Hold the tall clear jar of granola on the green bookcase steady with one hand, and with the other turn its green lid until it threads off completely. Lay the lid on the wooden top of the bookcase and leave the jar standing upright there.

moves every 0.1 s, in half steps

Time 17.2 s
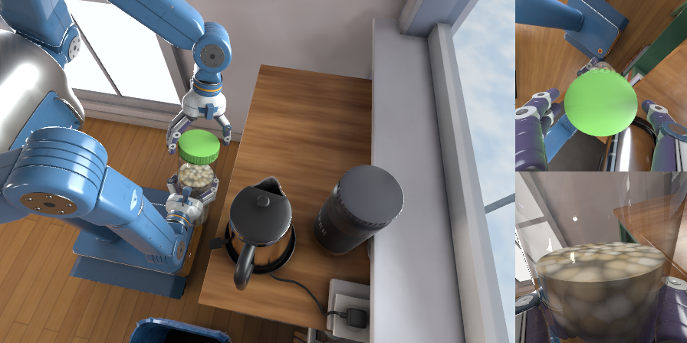C563 R457683334515533593596517478075t500451645i512544646m488544646e428584289 L464645338477593472589532532117t500568646i512433647m488433647e407542365

L491496491506500495500t500488500i500511500m500511500
Lt500488500i500512500m500511500
Lt500491500i500512500m500512500
L494498501t500497500i500512500m500512500
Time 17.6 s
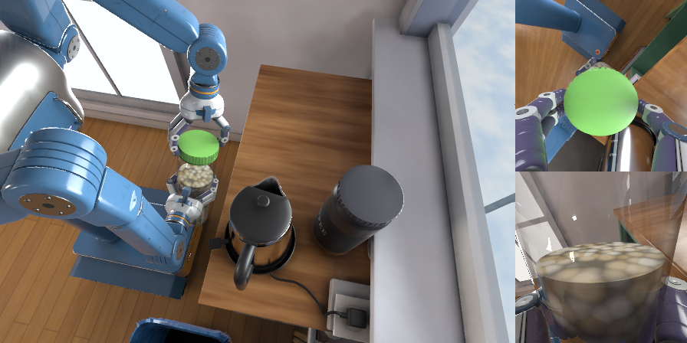C563 R456683334515533593596517479075t500451645i512543646m488544646e428584289 L464645337479594474590530532095t500557646i512445647m488445647e405542362

Lt500508500i500512500m500512500
Lt500500501i500503500m500502500
Lt500483502i500509501m500508501
R494492501497500499500 Lt500467500i500515500m500514500
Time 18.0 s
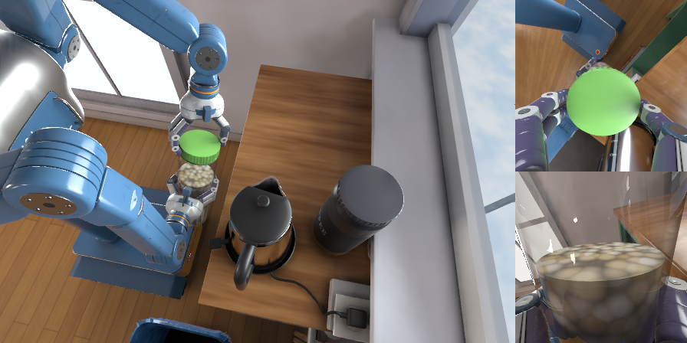C563 R456683334515533593596518478075t500451645i512544646m488544646e428584289 L464645337479594473590530532091t500558646i512449647m488449647e405542362

Lt500467499i500520500m500520500
Lt500467497i500527497m500526497
L493498499501496502500t500467496i500528497m500527497
L492498497502490504500
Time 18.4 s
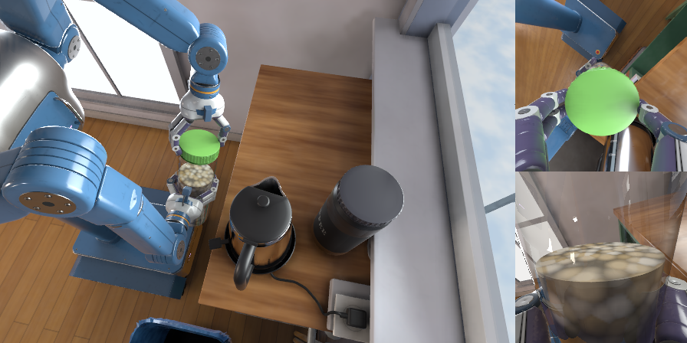C563 R456683334515533593596518479075t500451645i512544646m488544646e428583289 L464645338478594474589530534089t500556646i512449647m488450647e405542362

R494494501 L493496499503484505500t500467497m500526498
L493496499504480507500
L493496499506474508500
L493496499506470508500
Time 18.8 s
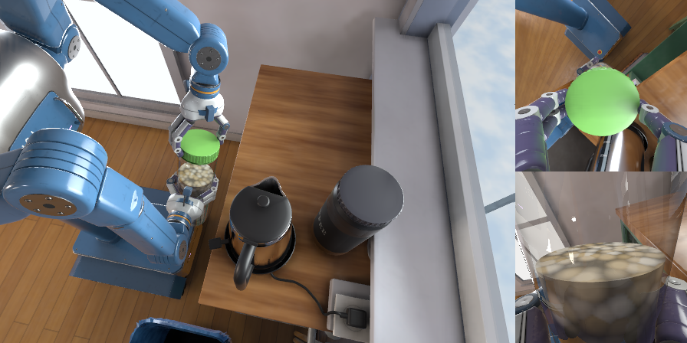C563 R456683334512533594596518481075t500451645i512543646m488544646e428584288 L464645338478594474583532546090t500556646i512449647m488450647e406542362

L493496499506468508500
L493496499507466510500
L493494499508462511500
L494494501509458513500
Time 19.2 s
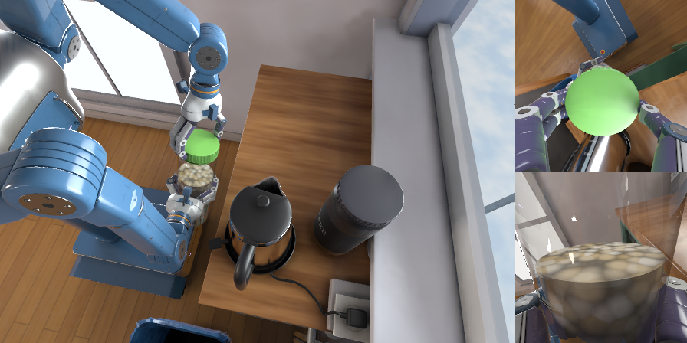C563 R456682334513533594596518480075t500452645i512544646m488544646e428583289 L464644338478594473567534566090t500556646i512450647m488450647e405542362

L494496501512448514500
L493496499514436518500
L493494499518422522500
L493494499521408527500
